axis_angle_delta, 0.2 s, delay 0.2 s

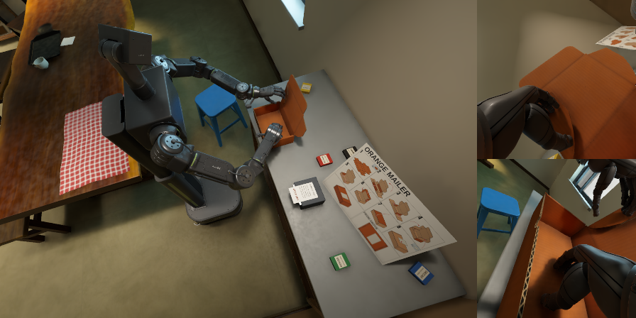R 527 -30 15, 0 1 -100, 46 89 1, 47, tips 12 9 104, 17 68 105, 3 69 105, -11 71 102, -23 73 92. L 600 89 145, 66 -26 -70, -66 26 -71, 50, tips 12 -8 105, 17 -71 105, 4 -71 105, -10 -72 102, -23 -73 91. Base. Camera 305 -661 1119, -1 45 -89, 95 -27 -14

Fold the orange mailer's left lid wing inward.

right position: -0.1 -0.1 -1.0; rotation: -0.82 0.56 0.12 0.6; gripper: 4.8; thumb: 0.1 0.1 0.0; index: 0.0 0.2 0.0; middle: 0.0 0.1 0.0; ring: 0.0 0.0 0.0; little: 0.0 0.0 0.0
left position: -6.1 2.5 -0.2; rotation: 0.03 0.03 -1.00 7.0; gripper: 5.0; thumb: 0.0 0.0 0.0; index: 0.0 0.0 0.0; middle: -0.1 0.0 0.0; ring: 0.0 0.0 0.0; little: 0.0 0.1 0.0
base: 0.0 0.0 0.0
